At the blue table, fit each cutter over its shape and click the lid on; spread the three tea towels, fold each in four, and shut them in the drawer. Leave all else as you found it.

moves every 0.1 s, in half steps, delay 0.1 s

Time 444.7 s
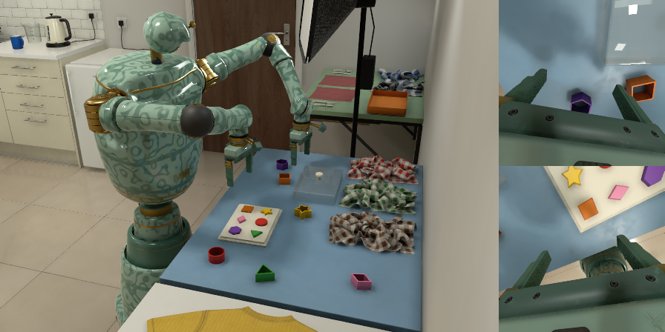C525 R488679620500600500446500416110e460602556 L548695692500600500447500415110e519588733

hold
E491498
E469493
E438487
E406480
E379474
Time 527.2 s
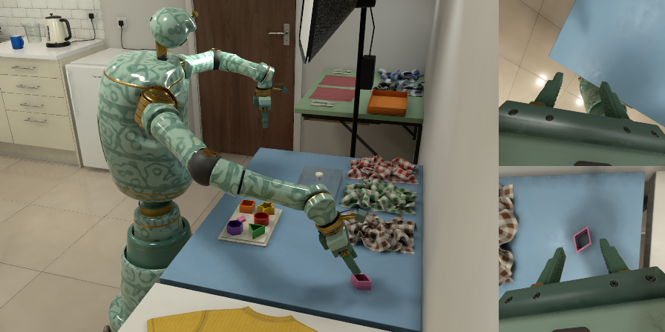C525 R564691509550587496492500400055e468623527 L514672730501600500503500400061e462612780

R521548499
R515540498
R511532499
R509520498
R504512499
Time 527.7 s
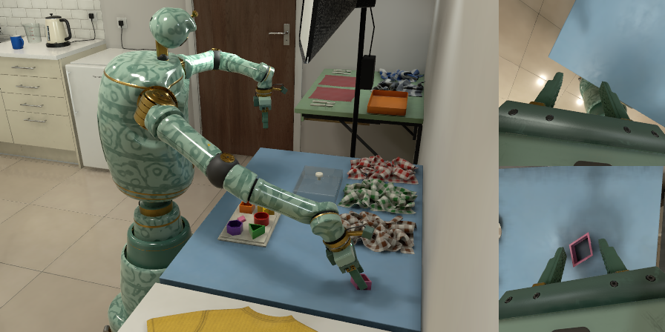C525 R568702509550587496492500400055e478631537 L514672730501600500503500400061e462612780

hold
R500502500
hold
hold
R498498500500500500497
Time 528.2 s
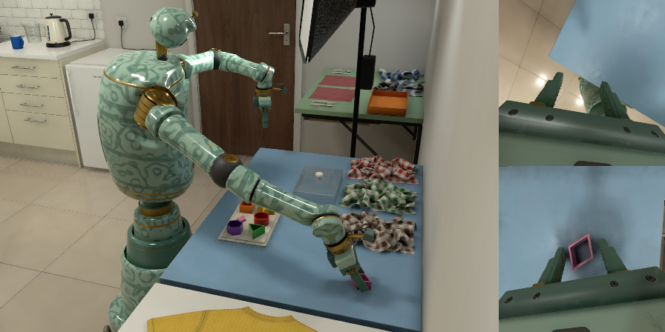C525 R569704509550587496492500400055e480632540 L514672730501600500503500400061e462612780

hold
R498498500500500500497
hold
R500498500500500500497
hold
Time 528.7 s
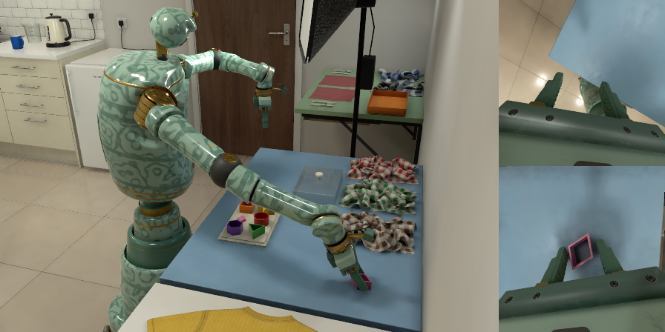C525 R569704508549587496492500400046e480632540 L514672730501600500503500400061e462612780

R500498500500500498497
hold
R498500500500500500497
hold
R500498502500500500497
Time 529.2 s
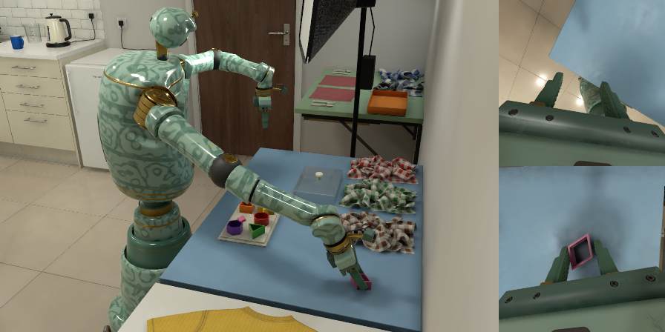C525 R569704508550587496492500400040e479632540 L514672730501600500503500400061e462612780

hold
R498498500500500500497
R500500500
R500500500500500500497
hold
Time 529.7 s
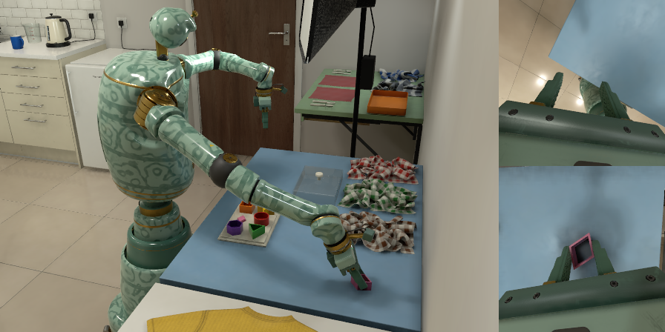C525 R569703509550587496492500400034e479632540 L514672730501600500503500400061e462612780

R498500500500500500497
hold
R498500500500500500497
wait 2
R498490501
R495478503
R490460506500500500500
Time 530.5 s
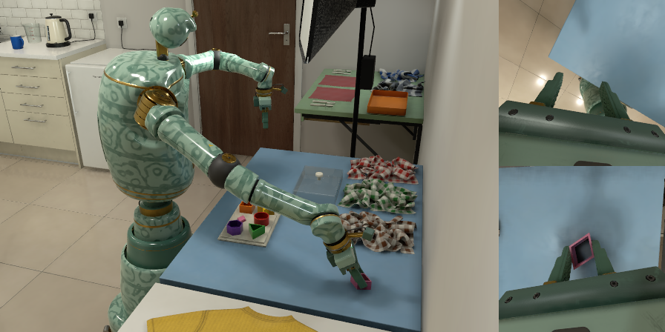C525 R569702509550587496492500400034e479632539 L514672730501600500503500400061e462612780

R483448510500498500500
R474454520500490500500
R467468531500478500500
R462480538500472500500
R458486543502468500500e456480470
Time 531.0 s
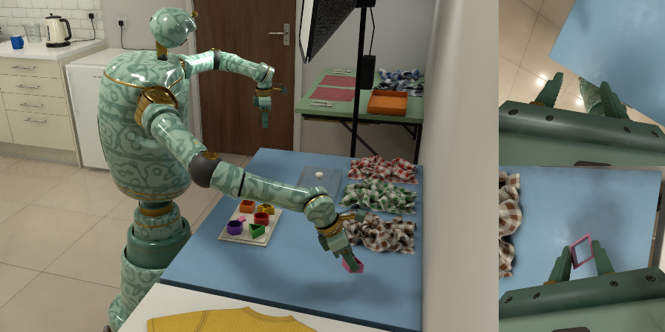C525 R563692514550586501502499400034e468625527 L514672730501600500503500400061e462612780

R456490543502466500500e463480474
R456492543502468500500
R458492543500468500500
R458492543500466500500
R456492543502466500500
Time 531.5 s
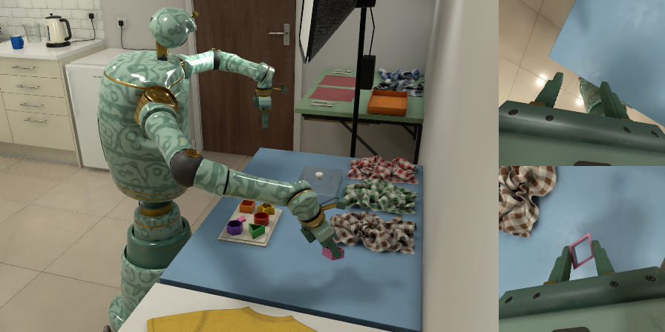C525 R552689526548587515532499405034e457620521 L514672730501600500503500400061e462612780

R456492543502468500500
R456492543500468500500
R456492543500466500500
R457492541502466500500
R457492541502468500500
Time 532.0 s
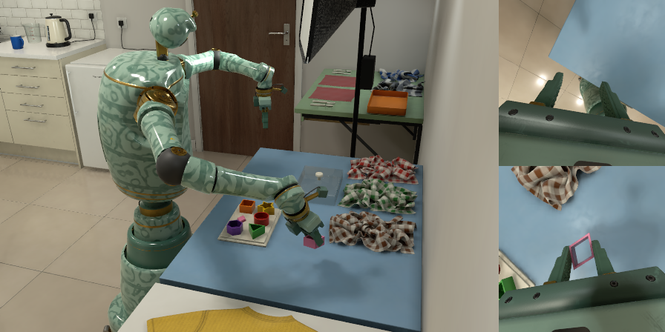C525 R540687537540587529559499419034e449617517 L514672730501600500503500400061e462612780

R457492541502468500500
R457492541500468500500
R457492541500468500500
R455492540500468500500
R455492540502468500500
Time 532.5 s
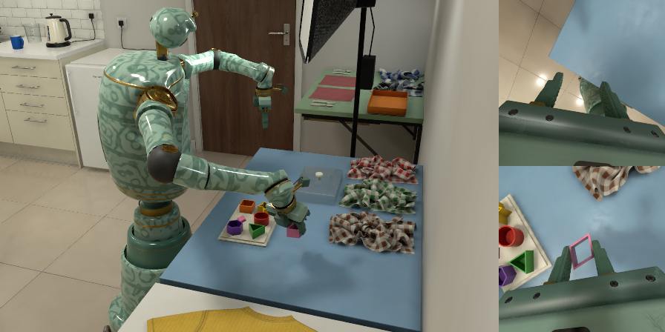C525 R528686549530587540580499441034e444615516 L514672730501600500503500400061e462612780

R454494542502468500500
R455496547502468500500
R455498548500468500500
R452500550500468500500
R452500550500468500500
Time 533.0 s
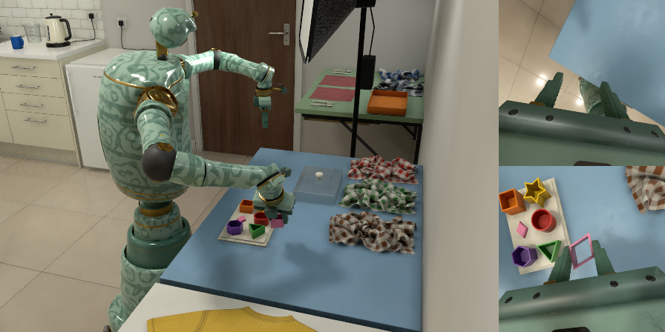C525 R516685561517587547595499468034e441613515 L514672730501600500503500400061e462612780

R454500550501468502500
R455500548501468502500
R455500548500468500500
R452500550500468500500
R453502548500468500500
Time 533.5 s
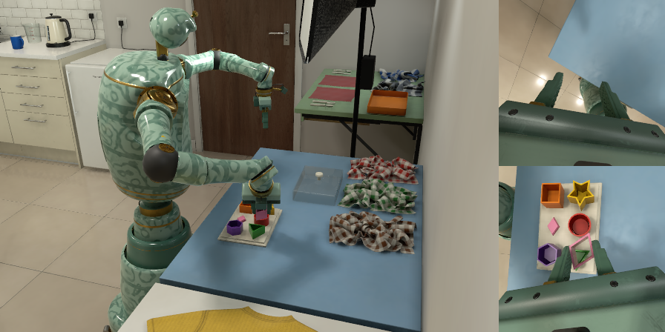C525 R505685574503587550600500495034e442614515 L514672730501600500503500400061e462612780

R455502548502468500500
R455504548502468500500
R455508547500472500500
R464516538500482500500
R473522532
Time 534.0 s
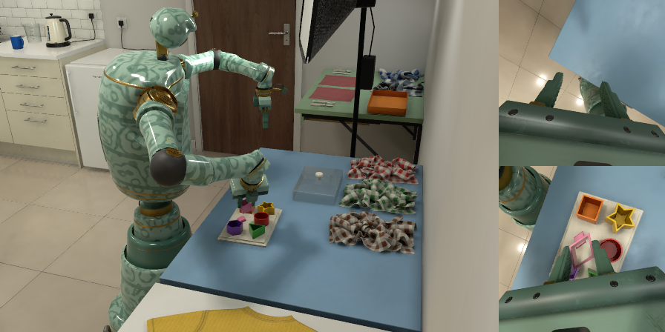C525 R491687589487587548597500526034e445617516 L514672730501600500503500400061e462612780

R482520522
R489514512
R495506505
hold
hold
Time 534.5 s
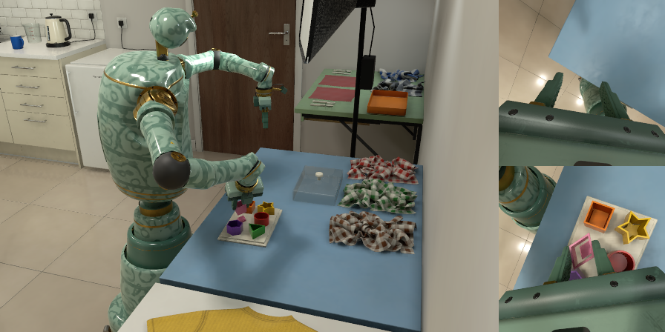C525 R488691593487586548596500527034e447620517 L514672730501600500503500400061e462612780

R500500500
R500504500
R500508500
R501510502
R503510503e510498502
R502510500e509500504
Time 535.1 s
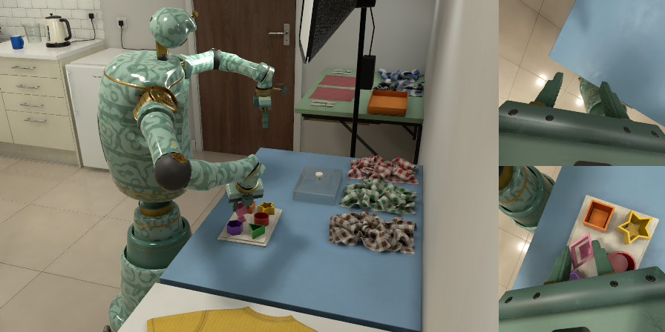C525 R488693593487586549596500527034e448621517 L514672730501600500503500400061e462612780

R500510500
R498512500
R500510500
R500510500
R500510500
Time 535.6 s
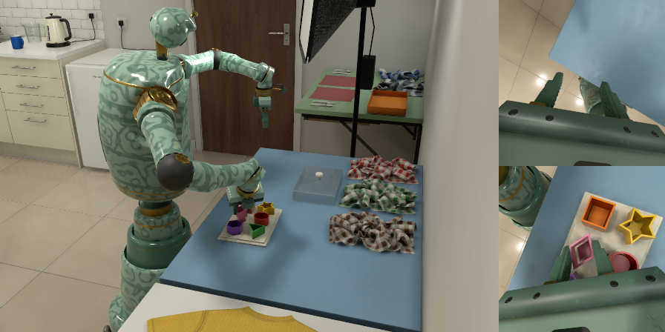C525 R489696593487586549596500527034e449622518 L514672730501600500503500400061e462612780

R500508500
R500506500
R498506500
R498506500
R500504500
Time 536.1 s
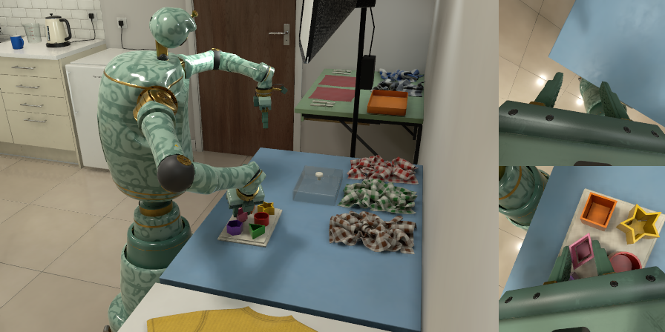C525 R489698593487586548596500527034e449623518 L514672730501600500503500400061e462612780

R500504500
R498506500
R498506500
R500504500
R500504500
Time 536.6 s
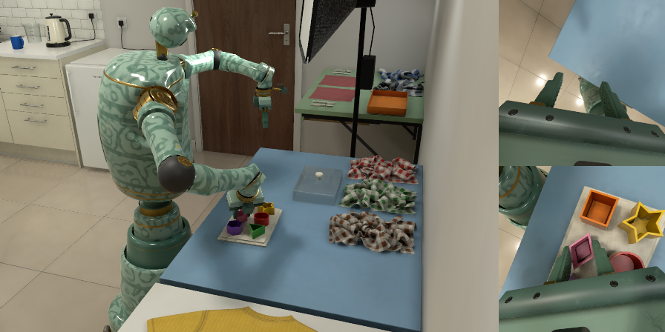C525 R489700593487586548596500527034e450623519 L514672730501600500503500400061e462612780

R500504500
R500506500
R500508500
R500500500
hold
hold
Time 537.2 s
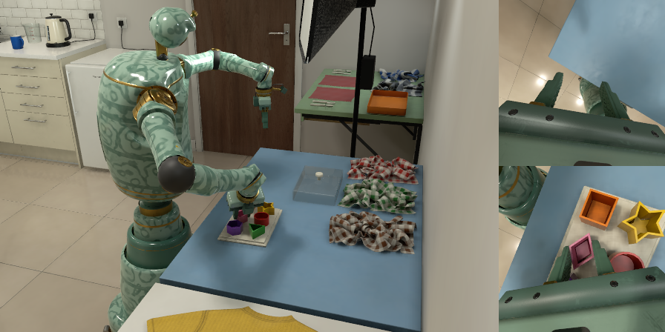C525 R489700593487586549596500527034e450624519 L514672730501600500503500400061e462612780

hold
hold
hold
R498500500500500500508
hold
hold
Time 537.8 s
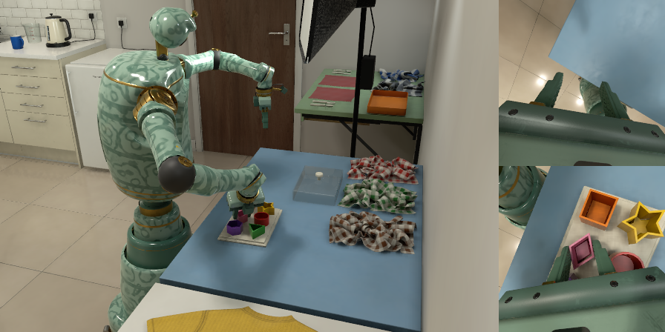C525 R489700593487586549596500527042e450624519 L514672730501600500503500400061e462612780

hold
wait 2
R500490498
R501478496
R502458492
R504446491498502500500
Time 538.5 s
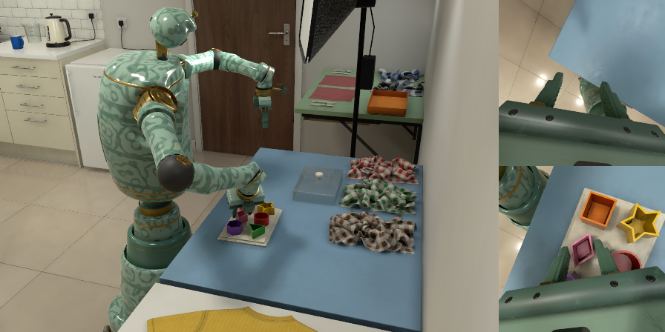C525 R489697593487586549596500527042e449623518 L514672730501600500503500400061e462612780

R509452498495510503500
R513466507495518505503
R517480513493524504500
R516488517490528506500
R518490519490530506500
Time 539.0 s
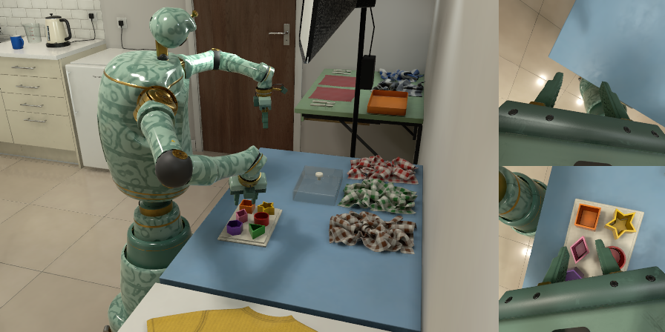C525 R492687594491589546599504512045e449619517 L514672730501600500503500400061e462612780

R518492519490532506500
R518492519490530506500
R516492518490530506504
R516492517488530505500
R518490517488530505500
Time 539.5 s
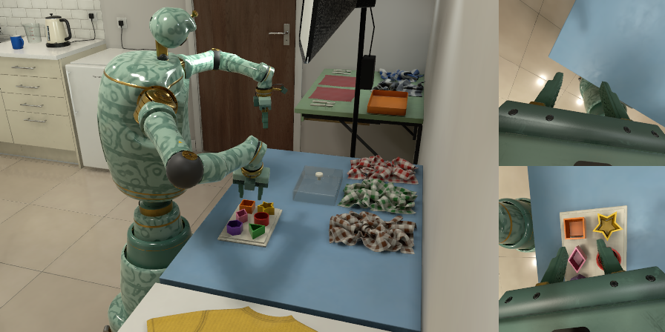C525 R497685599498592539598509482049e455621520 L514672730501600500503500400061e462612780

R516490518490532506500
R516492518490532506500
R516492517490530506500
R516490517490530506504
R516490518491530504500
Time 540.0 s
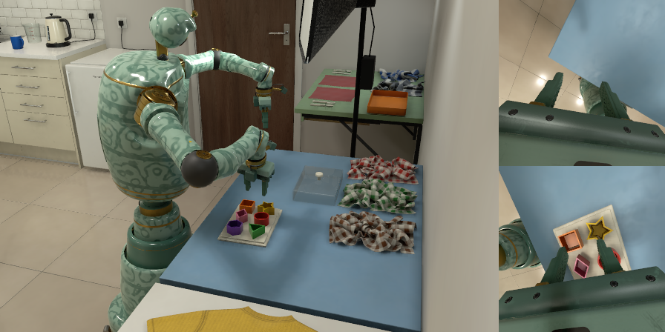C525 R502682604503595530588512453049e463623524 L514672730501600500503500400061e462612780

R516492518491530504500
R516492517490530506500
R516490517488530505500
R516490517488530505500
R516490517490530506504
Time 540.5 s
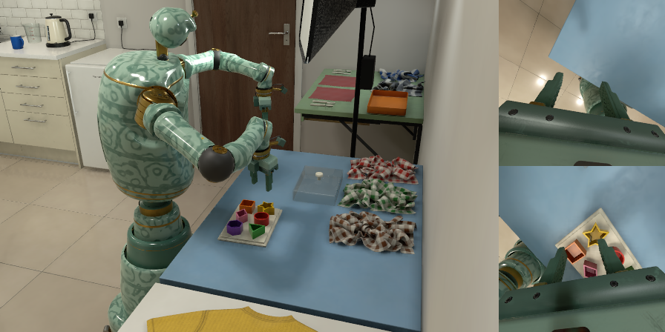C525 R507680609505598519570510429053e474623531 L514672730501600500503500400061e462612780

R514490518490530506500
R514490518490530506500
R515492516490532506500
R515490516491530504500
R514490518490530506500
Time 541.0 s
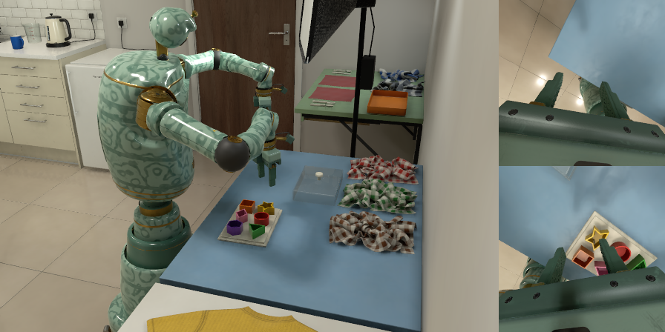C525 R511678613503600509546506411057e484620540 L514672730501600500503500400061e462612780

R514490518490530506503
R513492514491524504500
R510492511493520502500
R504494507496514501500
R503496505498508501500
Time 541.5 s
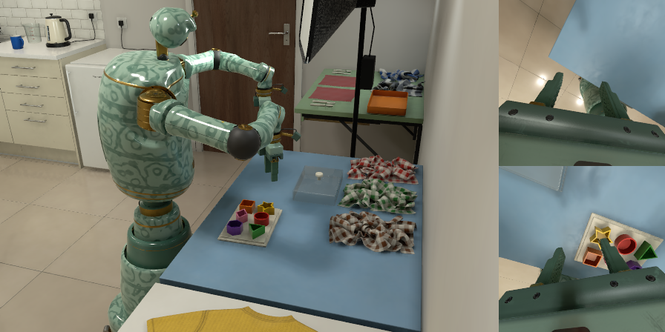C525 R515676617500600500524500403060e491615548 L514672730501600500503500400061e462612780

hold
hold
hold
B501504496
B506516484
R500500502 B511529470
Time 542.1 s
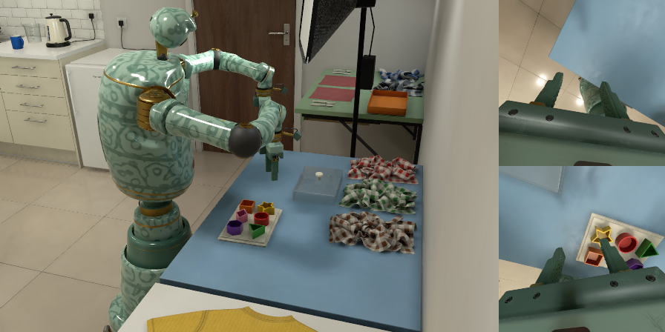C525 R515675617500600500521500402060e492614550 L514672730501600500502500400061e463612780

B514537461
B513536463
B510526473
hold
B501501498
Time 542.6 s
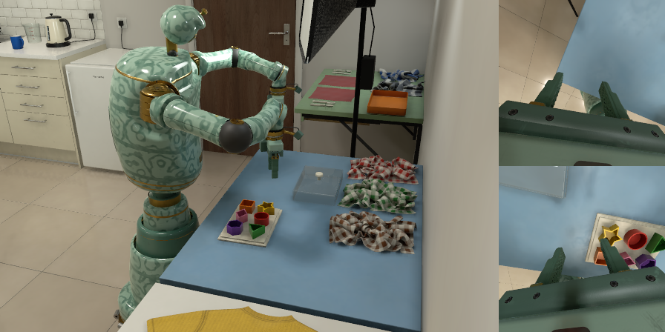C525 R517675622500600500509500400060e485615557 L529672734500600500490500400061e484612789

B500500500
B500502498
B501503497
B501504496
B501505495
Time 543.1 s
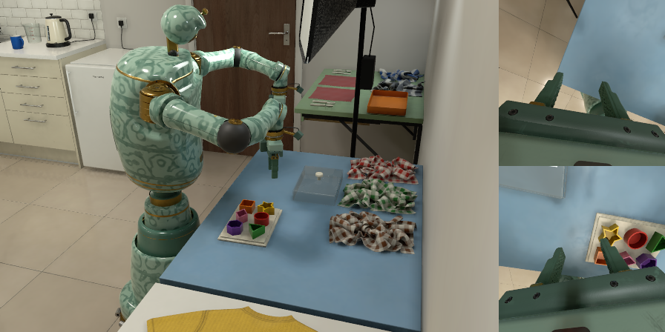C525 R517675622500600500508500400060e485615557 L530672733501600500489500401061e486612790

B502506494
B503506494
B503507493
B502508492
B502508492
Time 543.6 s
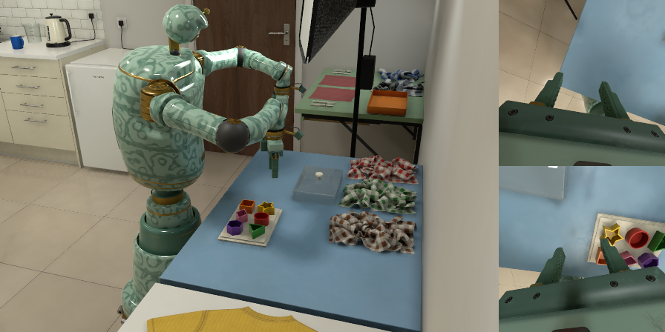C525 R517676622500600500506500400060e484615558 L533672733501600500487500401061e490612791

B503508492
B504509491
B503510490
B503510490
B503510490
